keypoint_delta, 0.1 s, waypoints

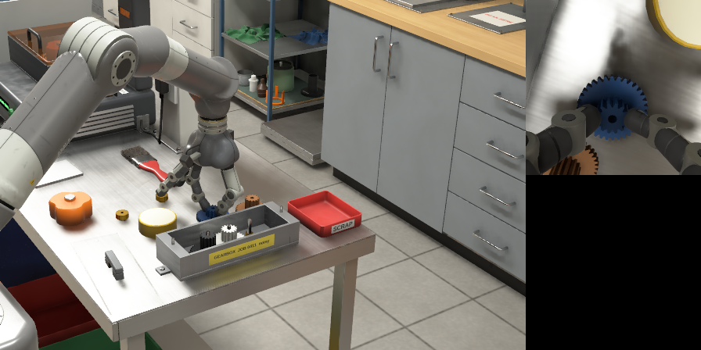R -86 885 1642, 0 100 0, -82 0 58, 20, tips 0 -24 175, 30 118 163, 0 20 177, -30 118 163. Camera 919, 1 44 90, 100 -2 0

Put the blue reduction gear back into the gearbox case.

R502471496489501508513501492t500507497i500489507m500487496r500490507
